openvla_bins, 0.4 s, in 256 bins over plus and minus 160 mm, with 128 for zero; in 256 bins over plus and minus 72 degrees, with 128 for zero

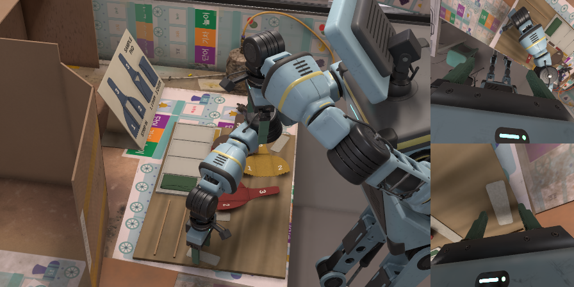R -42 321 1854, -2 76 65, -40 59 -70, 65. L 99 -49 1481, -3 76 65, -16 -65 75, 110. Base. Camera 2251, 3 -76 -65

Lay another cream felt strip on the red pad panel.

128 136 134 128 126 127 151 128 128 128 128 128 128 255 128 128 128
